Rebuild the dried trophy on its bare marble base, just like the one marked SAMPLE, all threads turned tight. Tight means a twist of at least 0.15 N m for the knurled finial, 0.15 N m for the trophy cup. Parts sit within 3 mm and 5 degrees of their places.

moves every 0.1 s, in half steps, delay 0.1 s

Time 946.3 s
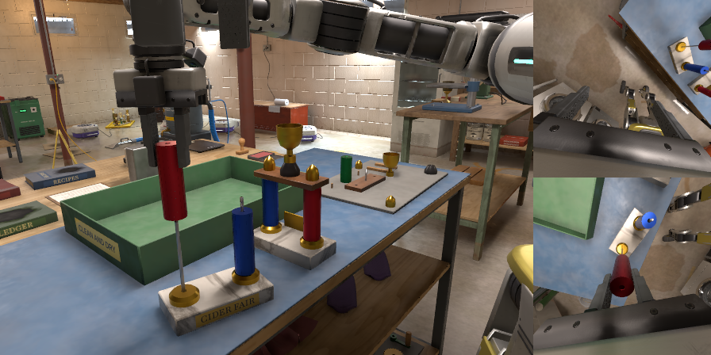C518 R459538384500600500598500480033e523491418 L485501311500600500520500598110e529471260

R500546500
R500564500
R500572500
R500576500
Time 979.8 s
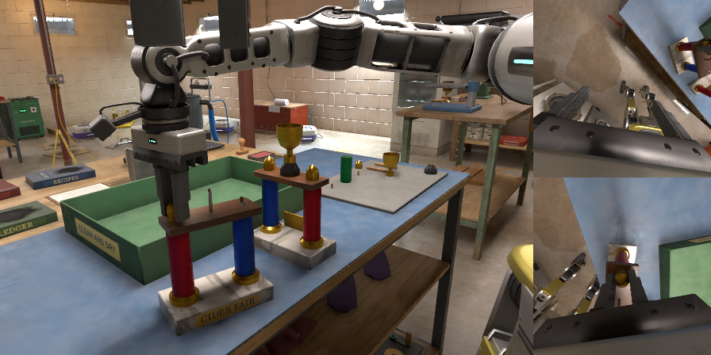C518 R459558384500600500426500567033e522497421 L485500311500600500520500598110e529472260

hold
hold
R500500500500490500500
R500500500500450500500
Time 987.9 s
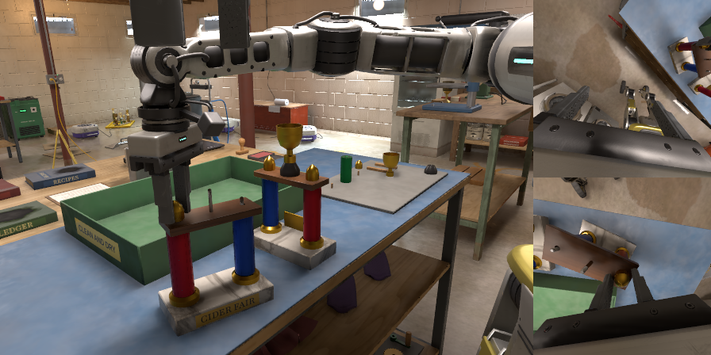C518 R460558384500600500485500401033e521500421 L485500311500600500520500598110e529471260

R500500500499382502500
R500498500499380502500
R500500500500380500500
R500500500502382501500
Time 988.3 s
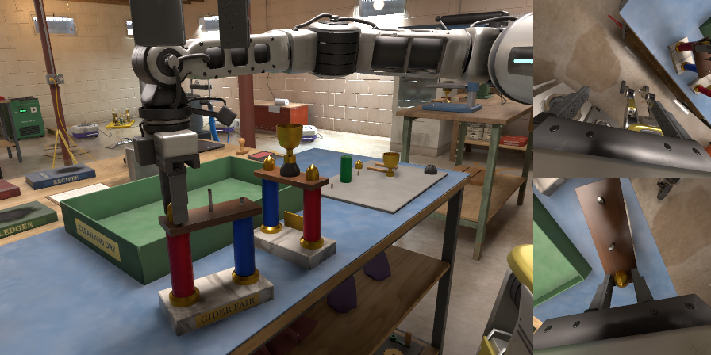C518 R460558384500600500569500427033e521501422 L485500311500600500520500598110e529471260

R500500500502382501500
R499500502500382500500
R499500502500382500500
R500500500500382500500
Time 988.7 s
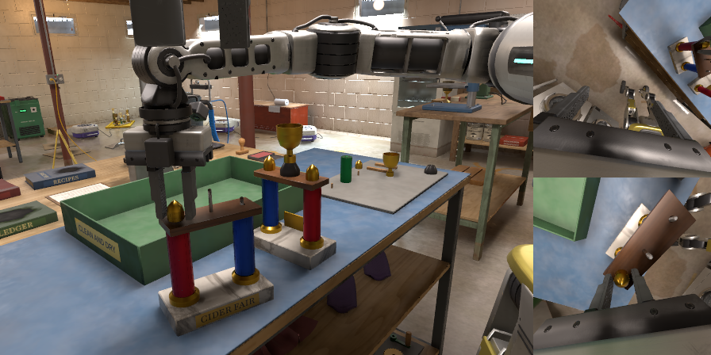C518 R460558385500600500600500497033e521501422 L485500311500600500520500598110e529471260

R500500500500382500500
R500500500500382500500
R500500500500382500500
R500500500500382500500
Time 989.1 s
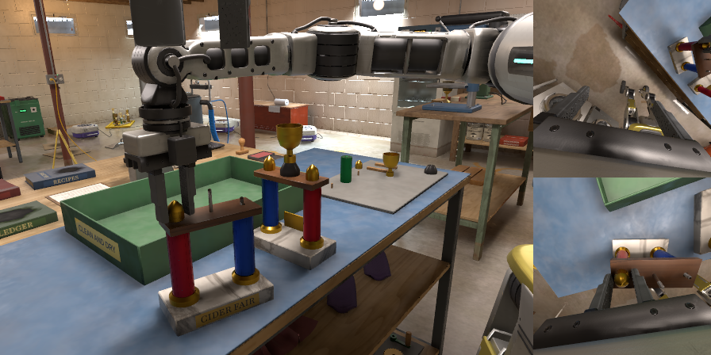C518 R460558385500600500565501576033e521502422 L485500311500600500520500598110e529471260

R500500500502382501500
R498500499502382501500
R498500499500408500500
R500500500500456500500
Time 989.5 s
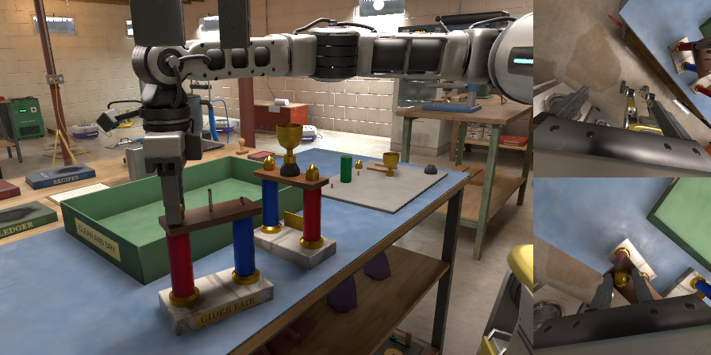C518 R459558385500600500481500598033e521502422 L485500311500600500520500598110e529471260

hold
hold
hold
R500500500500500500486
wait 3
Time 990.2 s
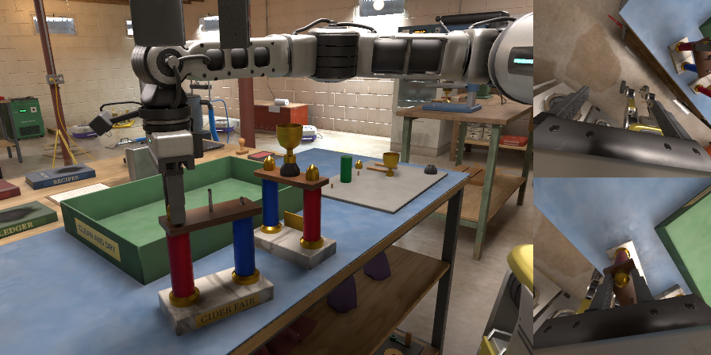C518 R459558385500600500462500593033e521502422 L485500311500600500520500598110e529471260

hold
hold
hold
hold
R500500500500526500495
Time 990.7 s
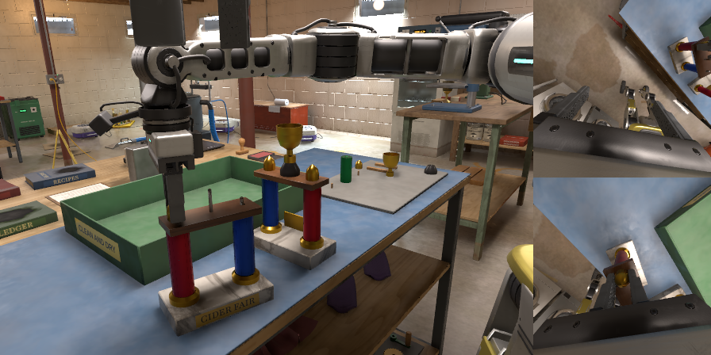C518 R460558384500600500463500593023e521502422 L485500311500600500520500598110e529471260

R500500500500574500500
R500500500500608500500
R500500500500618500500
R499500502500618500500e499488494
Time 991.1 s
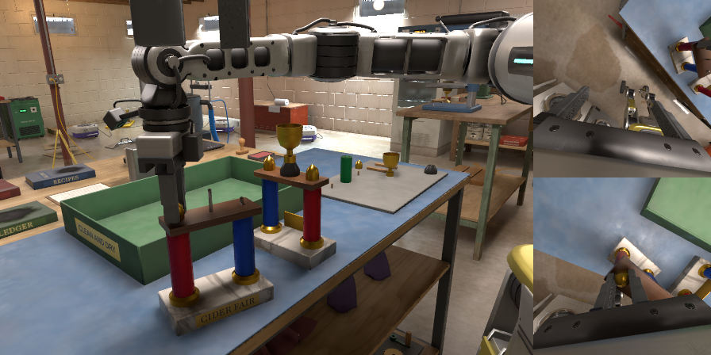C518 R460558384500600500521500598023e521502422 L485501311500600500520500598110e529471260

R499500502500618500500
R500500500500618500500
R500500500500618500500
R502500501500618500500
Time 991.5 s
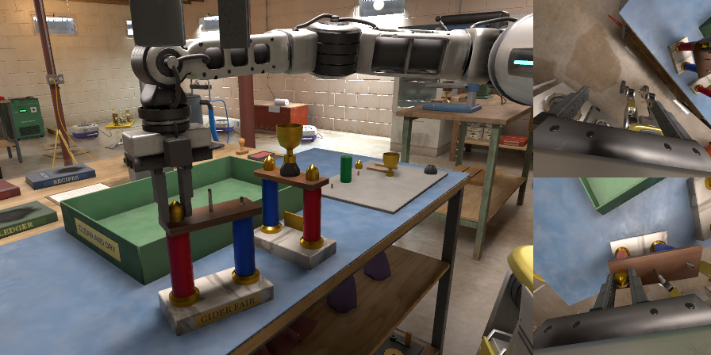C518 R459558384500600500594500535023e521500421 L485500311500600500520500598110e529472260

R502500501498618499500
R502500501498618499500
R502500501500618500500
R502500501501618498500
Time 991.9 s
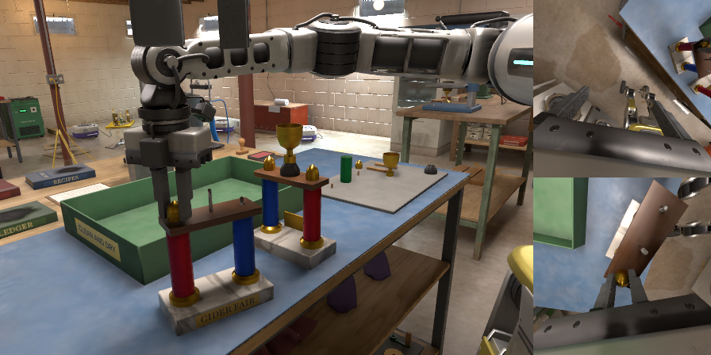C518 R459558384500600500591500459023e521500422 L485501311500600500520500598110e529472260

R502500501501620498500
R503500499500620500500
R501500498500618500500
R501500498501618498500
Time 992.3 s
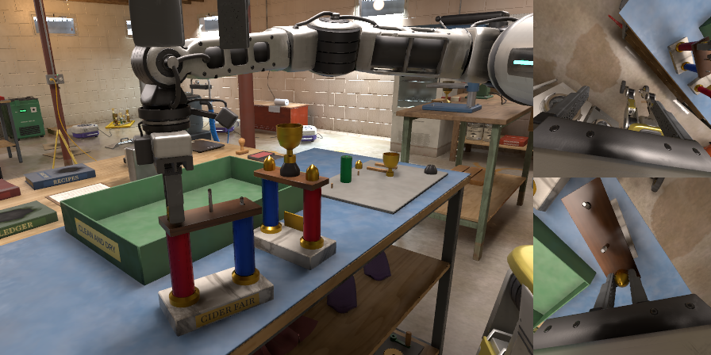C518 R459558384500600500513500401023e521499422 L485501311500600500520500598110e529472260

R501500498501618498500
R501500498500618500500
R501500498500618500500
R501500498500618500500
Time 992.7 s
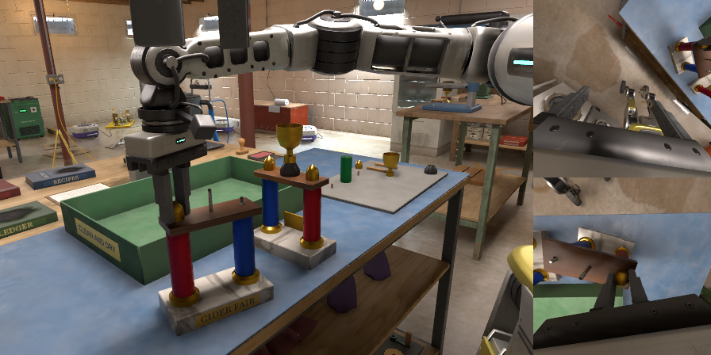C518 R459558384500600500431500428023e522499421 L485501311500600500520500598110e529472260

R501500498500618500500
R499500497500618500500
R498500499500618500500
R498500499500618500500
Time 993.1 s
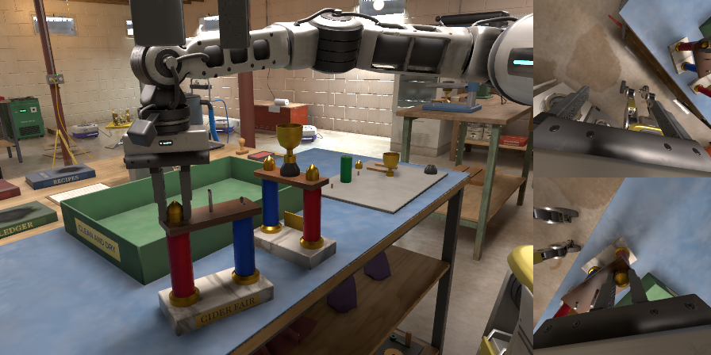C518 R459558385500600500400500509023e522498420 L485500311500600500520500598110e529472260

R498500499500620500500
R498500499500592500500
R498500499499544502500
R498500499499512502510
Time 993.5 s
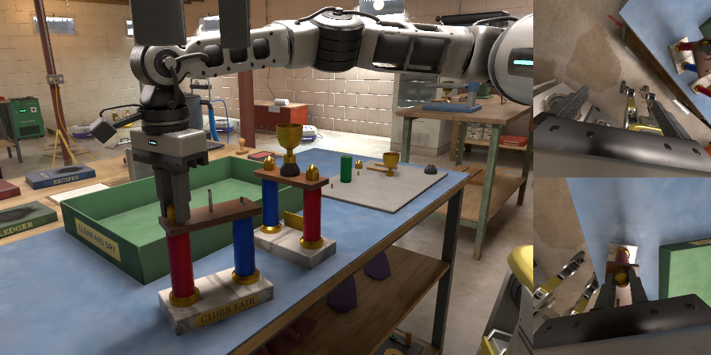C518 R459559384500600500425500567023e522497420 L485500311500600500520500598110e529472260

hold
hold
hold
R501500503500474500500
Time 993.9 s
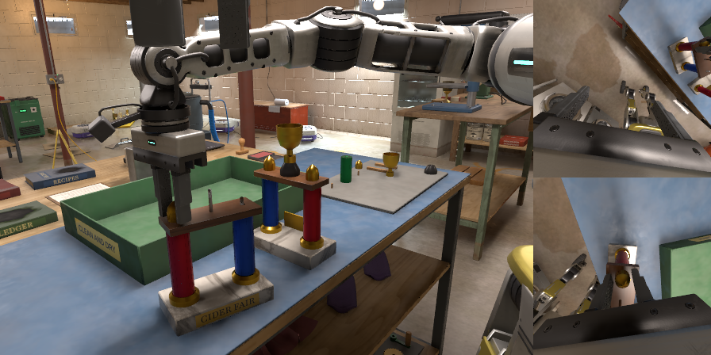C518 R459558384500600500426500567033e522497420 L485501311500600500520500598110e529472260

R500500500500432500500
R500500500500402500500
R500500500500394500500
R500500500500392500500
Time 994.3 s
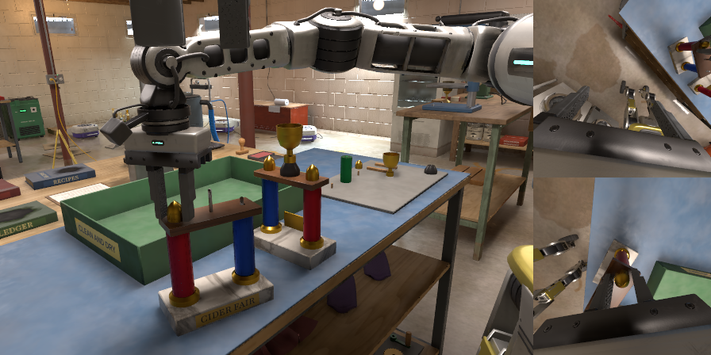C518 R459558384500600500402500519033e522498421 L485501311500600500520500598110e529472260

R500500500500392500500
R500500500500392500500
R500500500500392500500
R500500500500392500500
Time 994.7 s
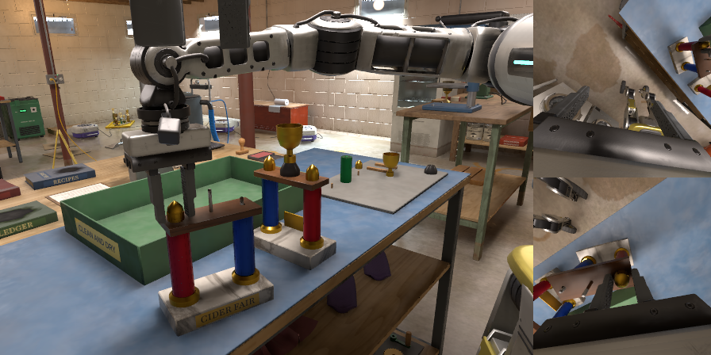C518 R459558384500600500419500441033e521499421 L485501311500600500520500598110e529472260

R502500501500392500500
R502500501500392500500
R500500500500392500500
R500500500499392502500
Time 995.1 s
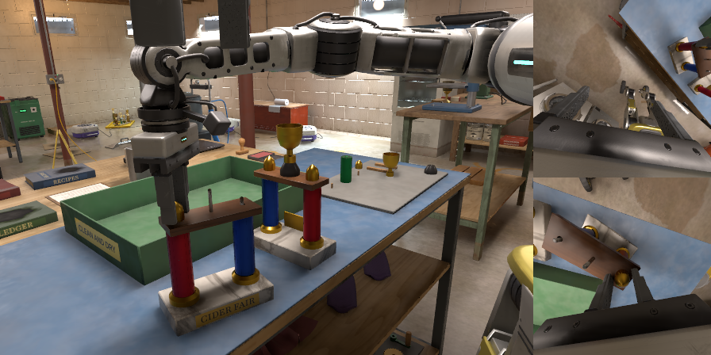C518 R460558384501600500498500400033e521500421 L485500311500600500520500598110e529472260

R500500500499392502500
R500500500500392500500
R500500500500392500500
R500500500500418500500
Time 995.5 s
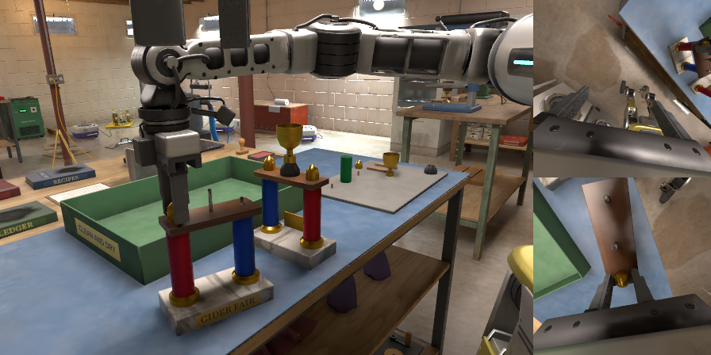C518 R460558384500600500564500423033e521501421 L485500311500600500520500598110e529472260

R500500500500460500500
hold
hold
R500500500500502500486
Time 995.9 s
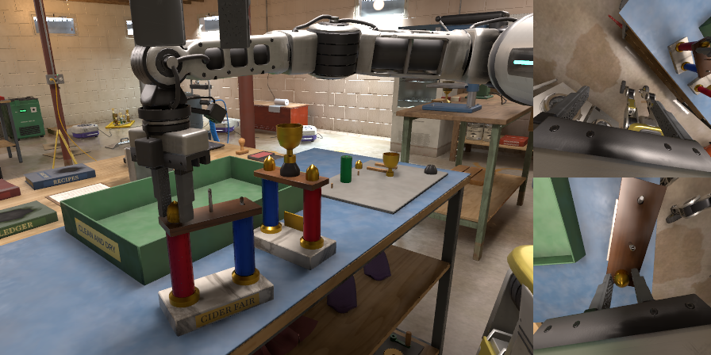C518 R460558384500600500583500444033e521501422 L485501311500600500520500598110e529472260

hold
hold
hold
hold
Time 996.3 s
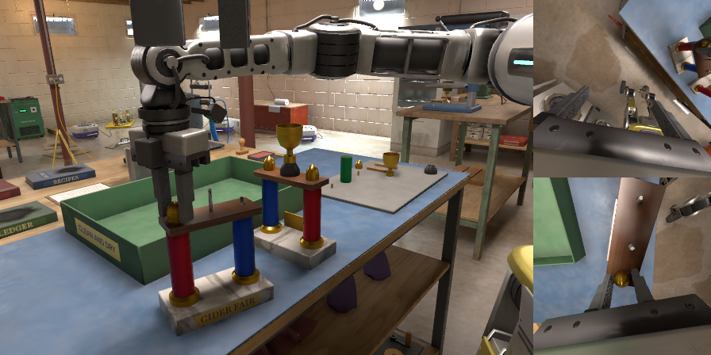C518 R460558384500600500582500443023e521501422 L485501311500600500520500598110e529472260

hold
R500500500500506500500
R500500500500544500495
R500500500500586500500
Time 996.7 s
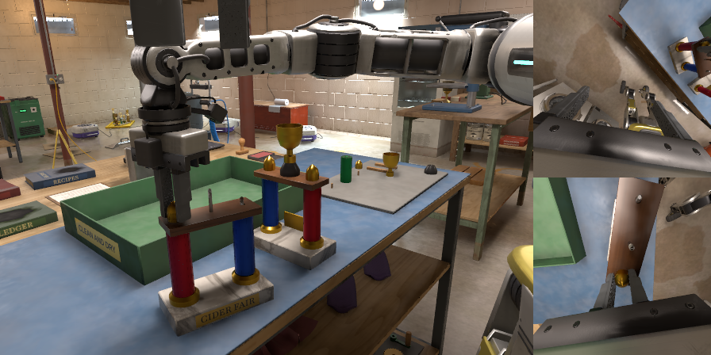C518 R460558384500600500579500438023e521501422 L485500311500600500520500598110e529472260

R500500500500604500500
R500500500500608500500e499490497
R500500500500608500500
R500500500500608500500
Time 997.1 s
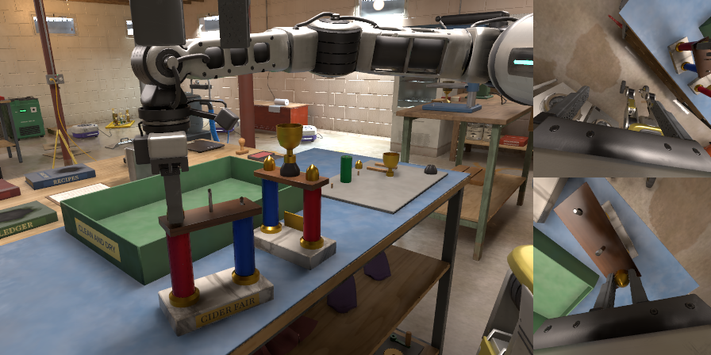C518 R460558384500600500502500400023e521499421 L485500311500600500520500598110e529472260

R498500499500608500500
R498500499500608500500
R498500499500608500500
R498500499500608500500
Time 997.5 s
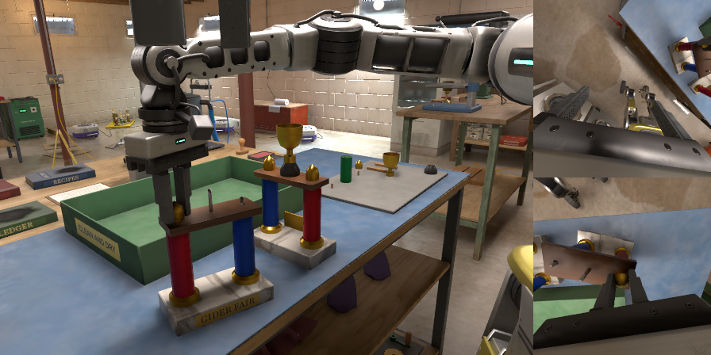C518 R460559384500600500429500430023e522499421 L485500311500600500520500598110e529472260

R498500499500608500500
R500500500500608500500
R500500500500610500500
R500500500500610500500
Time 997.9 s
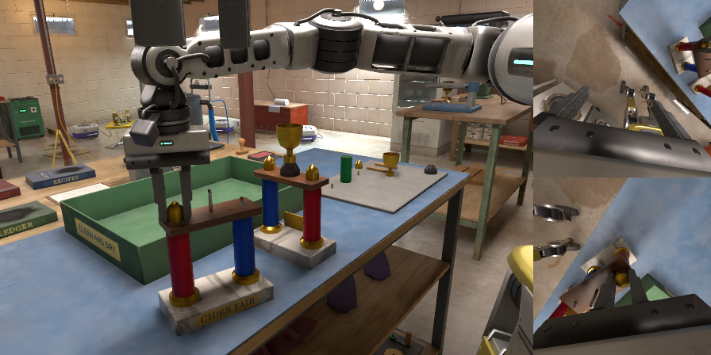C518 R459559384500600500400500493023e522498421 L485501311500600500520500598110e529472260

R499500502500610500500
R499500502500602500500
R500500500500564500500
hold
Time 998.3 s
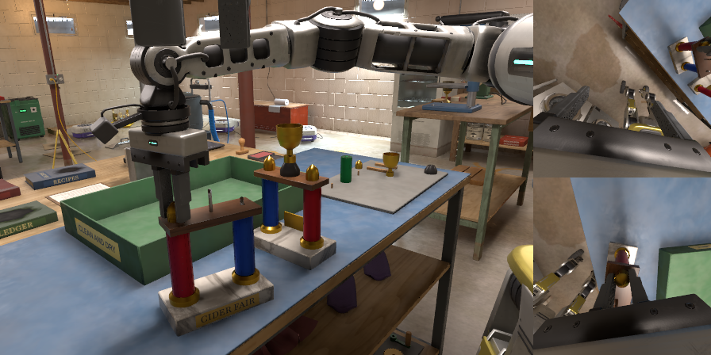C518 R459559384500600500424500565024e522497420 L485500311500600500520500598110e529472260

R500500500500504500500
hold
R500500500500502500513
hold
hold
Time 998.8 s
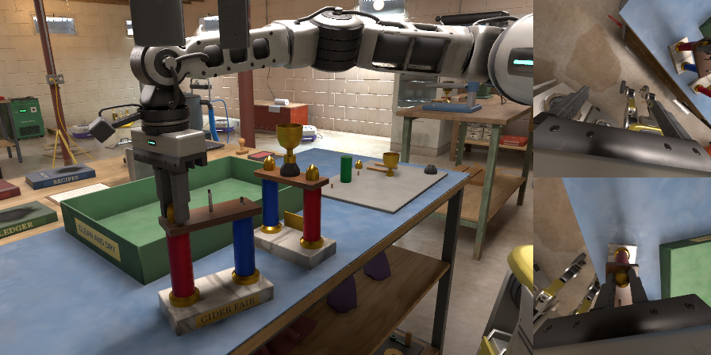C518 R459559384500600500426500567036e522497420 L485500311500600500520500598110e529472260

hold
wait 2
R500472500500476500500
R502444504500450500500
R512430528498436499500
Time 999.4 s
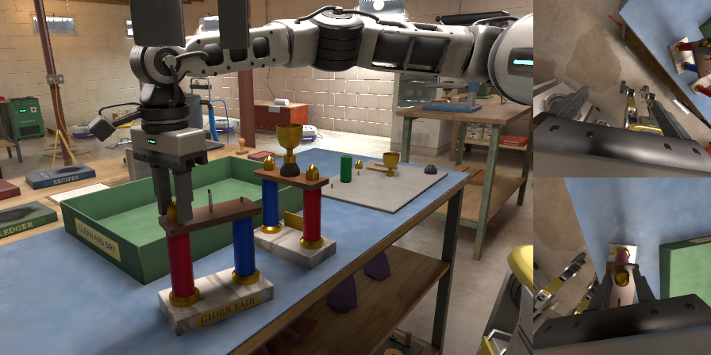C518 R459554384500600500418500557036e522495420 L485501311500600500520500598110e529472260

R526434557499430494500
R536446581500436493500
R545462594501444491500
R547468598504446491500
